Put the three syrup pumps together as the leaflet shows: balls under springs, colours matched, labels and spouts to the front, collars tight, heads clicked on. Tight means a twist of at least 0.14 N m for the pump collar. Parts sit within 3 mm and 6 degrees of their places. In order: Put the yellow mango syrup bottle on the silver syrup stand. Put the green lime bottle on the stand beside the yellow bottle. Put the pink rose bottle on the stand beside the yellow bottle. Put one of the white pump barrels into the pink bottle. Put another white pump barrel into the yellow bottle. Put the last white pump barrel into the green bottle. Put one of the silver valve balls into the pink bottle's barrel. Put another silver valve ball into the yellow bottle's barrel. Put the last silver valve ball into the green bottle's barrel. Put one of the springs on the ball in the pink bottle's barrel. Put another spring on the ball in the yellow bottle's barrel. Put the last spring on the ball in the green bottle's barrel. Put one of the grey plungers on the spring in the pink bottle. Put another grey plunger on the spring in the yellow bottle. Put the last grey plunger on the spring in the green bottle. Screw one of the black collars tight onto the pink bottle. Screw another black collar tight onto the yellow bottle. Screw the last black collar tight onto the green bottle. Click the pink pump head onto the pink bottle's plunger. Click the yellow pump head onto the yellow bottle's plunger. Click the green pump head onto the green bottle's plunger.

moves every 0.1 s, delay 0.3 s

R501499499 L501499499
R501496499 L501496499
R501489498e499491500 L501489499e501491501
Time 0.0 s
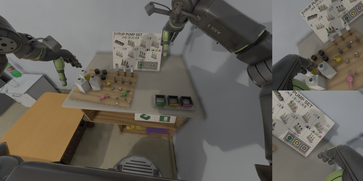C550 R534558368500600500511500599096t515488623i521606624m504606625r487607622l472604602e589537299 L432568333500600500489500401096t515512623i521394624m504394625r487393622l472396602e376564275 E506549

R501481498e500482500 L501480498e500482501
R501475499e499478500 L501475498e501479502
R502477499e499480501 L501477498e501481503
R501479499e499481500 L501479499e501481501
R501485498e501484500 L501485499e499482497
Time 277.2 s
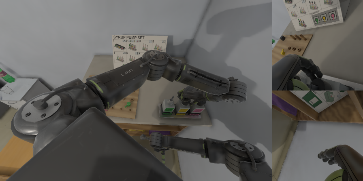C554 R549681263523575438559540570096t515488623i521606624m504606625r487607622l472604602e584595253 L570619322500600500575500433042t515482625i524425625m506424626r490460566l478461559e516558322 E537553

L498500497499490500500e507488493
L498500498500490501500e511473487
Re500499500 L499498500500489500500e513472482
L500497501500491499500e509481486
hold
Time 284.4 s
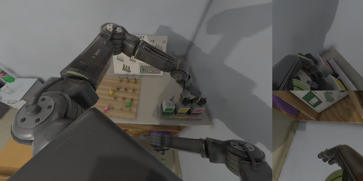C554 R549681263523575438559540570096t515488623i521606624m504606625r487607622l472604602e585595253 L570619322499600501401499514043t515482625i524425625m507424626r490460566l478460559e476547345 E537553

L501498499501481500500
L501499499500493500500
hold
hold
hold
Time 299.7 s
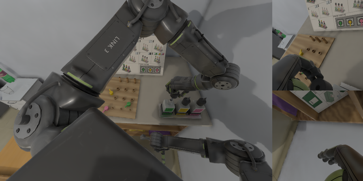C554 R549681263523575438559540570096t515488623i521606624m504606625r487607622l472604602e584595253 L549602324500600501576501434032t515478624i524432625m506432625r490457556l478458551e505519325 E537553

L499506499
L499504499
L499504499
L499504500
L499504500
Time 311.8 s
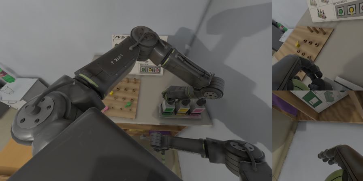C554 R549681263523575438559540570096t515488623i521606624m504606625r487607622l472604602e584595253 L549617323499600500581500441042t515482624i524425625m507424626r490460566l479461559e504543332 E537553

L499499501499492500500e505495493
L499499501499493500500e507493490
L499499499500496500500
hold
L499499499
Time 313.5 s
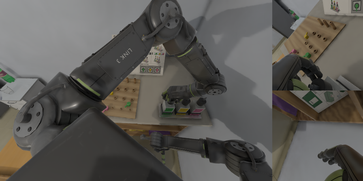C554 R549681263523575438559540570096t515488623i521606624m504606625r487607622l472604602e584595253 L549617323500600500590500456039t515481624i524427625m507427626r490460566l479461559e513524320 E537553

L499499500500553499500t500496499i499500500m500502499e470522530
L500499500500554498500t500488498i499501500m500505499r500500498l500499498e465522530
L500499500500554498500t500483497i499504499m500508498r500500497l501500497e464516525
L500499499501555498500i500506498l501499497
L500499499501555499500i500507498m499508498r500500497l501499497
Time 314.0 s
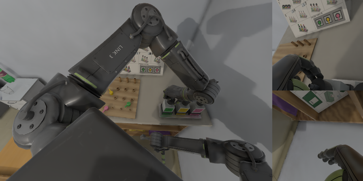C554 R549681263523575438559540570096t515488623i521606624m504606625r487607622l472604602e584595253 L549617323499600499554500416035t516481624i524431625m506430625r490460566l479461559e503531331 E537553

L500499499500554499500r500500497e457489513
L501499499500554499500l500500498
L501499498500554498500m500507498r500500497l500500498e457491508
L500498498499554498500
L500499498499551499500r500499497l500499498e482478496
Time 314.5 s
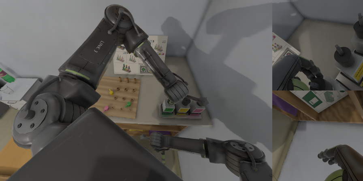C554 R549681263523575438559540570096t515488623i521606624m504606625r487607622l472604602e585595253 L549618323499600500456500410032t516477624i524430625m506432625r490460562l479460556e482532342 E537553

L501498499500535499500
L501498499500518499500
L501498499499510499500t499486497r500499498l500499498
L500498500499509500500e505492496
L500499499500509500500
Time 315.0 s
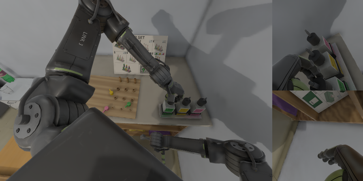C554 R549681263523575438559540570096t515488623i521606624m504606625r487607622l472604602e585595253 L549618322500600501401500489032t516477624i524430625m506432625r490459558l479459552e469523342 E537553

L500499499500508500500r499498499
L500499498500508500500e510490494
L501498498500509499500e506494496
L501499499501508499500e502501500
L501499500501508500500
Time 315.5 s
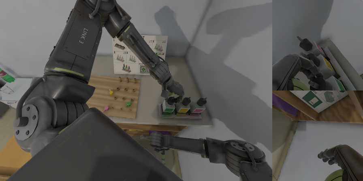C554 R549681263523575438559540570096t515488623i521606624m504606625r487607622l472604602e585595253 L549618323500600500400500507032t515477624i524430625m506432625r490458556l478458551e472518339 E537553

L500499498500509500500e489518509
L500499497500510500500
L499499498500515500500
L499498499500524499500e475557516
L499498500500529499500e483558511
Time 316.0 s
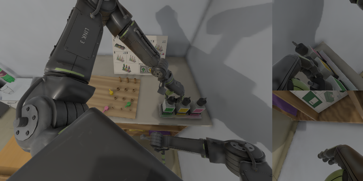C554 R549681263523575438559540570096t515488623i521606624m504606625r487607622l472604602e585595253 L550618323500600501403500523032t515477624i524430625m506432625r490457556l478458551e470519340 E537553

L499498500500532499500
L500499499500539499500
L501499498501546499500
L500499498501551499500e539517495
L500499498500554500500
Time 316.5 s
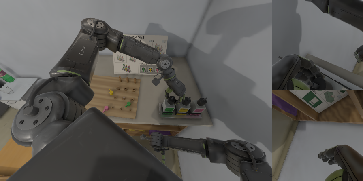C554 R549681263523575438559540570096t515488623i521606624m504606625r487607622l472604602e585595253 L549617323500600500422500562032t515477624i524430625m506432625r490457556l478458551e462544346 E537553

L500500499500555500500e551504488
L499502498501555500500
L499498498502550500500e542500484
L499498499502544500500i499506499m500508497
L499500500501537500500e529496486
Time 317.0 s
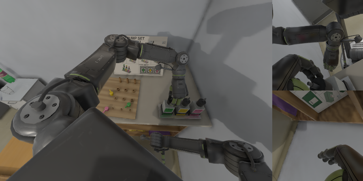C554 R549682263523575438559540570096t515488623i521606624m504606625r487607622l472604602e584595253 L549618322500600499505501600032t515477624i524430625m506432625r490457556l478458551e481553343 E537553

L500500500501530500500
L500499500501519500500
hold
hold
hold
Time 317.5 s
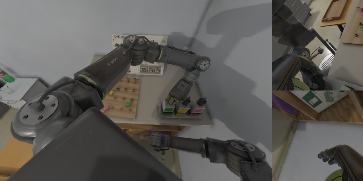C554 R549681263523575438559540570096t515488623i521606624m504606625r487607622l472604602e584595253 L549618322501600499573500568032t515477624i524430625m506432625r490457556l478458551e498552336 E537553

hold
L499499500501499500500t500492498i500504499m500505498
L499499500501497500500t500499500i500501500m500501500
L499498499500492500500t500502500i500498500m500498500
L499498499500484500500t500503500i500496500m500496500
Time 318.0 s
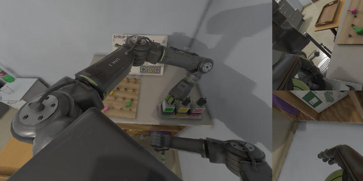C554 R549681263523575438559540570096t515488623i521606624m504606625r487607622l472604602e584595253 L549618322500600500577500563032t515477624i524430625m506432625r490457556l478458551e499552336 E537553

L500499499500469500500t500504500i500495500m500495500e484500509
L500499499500455500500t500503500i500497500m500497500
L499498500500449500500
L499499500499447500500m500498500r500501502l500501501e456501516
L499498499499447500500r500502504l500502504
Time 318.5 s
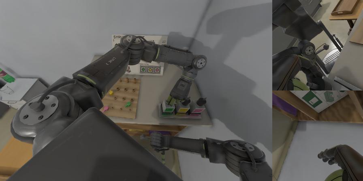C554 R549681263523575438559540570096t515488623i521606624m504606625r487607622l472604602e584595253 L549618323500600501550499587041t515482624i524426625m506427625r490457556l478458551e494553338 E537553

L500498499500447500500t500499500r500501503l500501503e454494510
Re500500500 L500498499500447500500i500499500r500502506l501501505
Re502502500 L500498499500448500500r500501505e463482504
L500500498499457500500r500501505l500500503
L501497498500467499500l500500502e489472499
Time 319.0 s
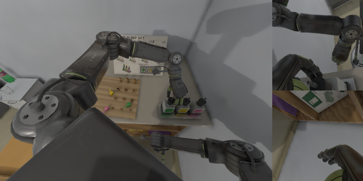C554 R549682263523575438559540570096t515488623i521606624m504606625r487607622l472604602e584595253 L549619323499600501464499593043t515483624i524425625m506424625r490458559l478460553e471553346 E537553

L501500498500471500500r500500502l500500502
L501499498500473500500e506464495
L500499497500476500500e509469494
L499498497499479500500l501501501e503486497
L499499497499480501500e495507502
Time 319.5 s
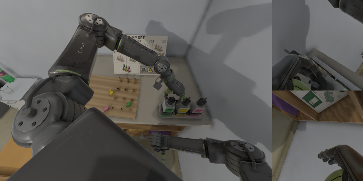C554 R549681263523575438559540570096t515488623i521606624m504606625r487607622l472604602e585595253 L549618323500600501408499538042t515482624i524424625m506424625r490460565l478460558e461539346 E537553

L500500499500479501500e490521505
L500500500501476500500e490531505
L499499500501467500500
L500499500500458501500
L501499500500452501500
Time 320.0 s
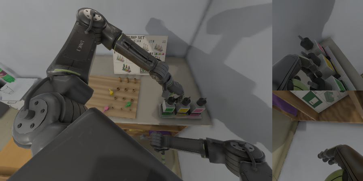C554 R549681263523575438559540570096t515488623i521606624m504606625r487607622l472604602e585595253 L549618323499600500400499499042t515482624i524424625m506424625r490460566l479461559e460535346 E537553

L501499499501449501500
L500500499501448501500
L500500499501447501500e548513491
L500500498501447501500
L500499498500447502500e550498483
